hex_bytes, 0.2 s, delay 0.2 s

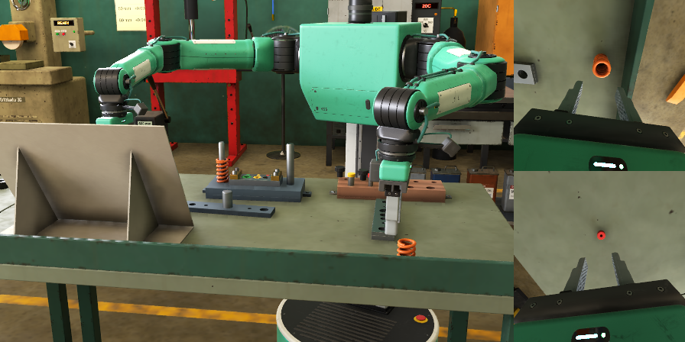R -375 379 1491, 1 100 0, -31 0 -95, 41. L 242 375 985, -1 100 0, -31 0 -95, 55. Base. Camera 474, 0 27 96, 100 2 0

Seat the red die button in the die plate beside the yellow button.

7EC7FE80A800800800A017F07FD7FA8008008008038037FB803
